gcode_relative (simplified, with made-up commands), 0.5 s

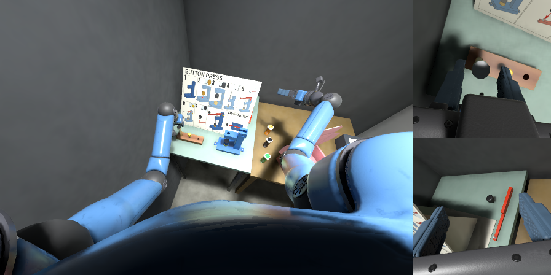R 631 -562 305, 84 24 -49, 4 -92 -38, 94. L 632 74 158, 33 -9 -94, -27 -96 0, 46. Base. Camera 97 -12 859, 50 -9 -86, -17 -99 0

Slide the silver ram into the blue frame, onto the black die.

T2 G91 G1 X1.3 Y-0.2 Z-15.4 A-0.1 B0.1 C-0.1 S45.8
